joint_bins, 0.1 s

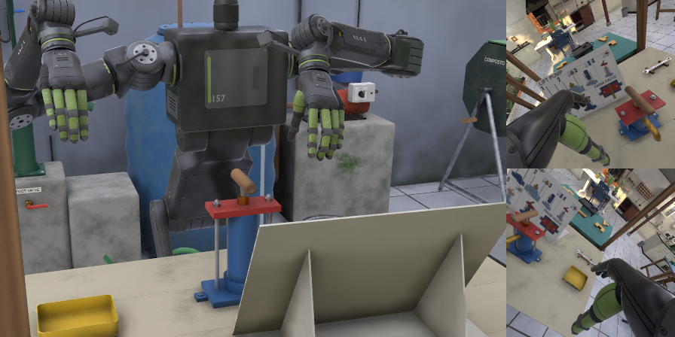R joints 41 73 2 112 76 -101 21, 414 -427 314, 0 1 -100, 100 0 0, 96, tips 15 -12 123, 21 106 124, 4 106 125, -13 107 122, -28 104 102. L joints 97 19 -79 93 66 -81 75, 541 -29 281, -2 -20 -98, -100 5 1, 96, tips 15 12 123, 21 -106 124, 4 -106 125, -13 -107 122, -28 -104 102. Torso joints 405. Base. Camera 1622 -550 612, -89 35 -30, 36 93 1

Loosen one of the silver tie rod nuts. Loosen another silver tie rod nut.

129 128 128 129 128 128 129 255 128 128 128 128 128 128 128 128 128 128 128 128 128 128 128 128 129 128 129 128 128 128 255 128 128 128 128 128 128 128 128 128 128 128 128 128 128 128 128 135 118 128
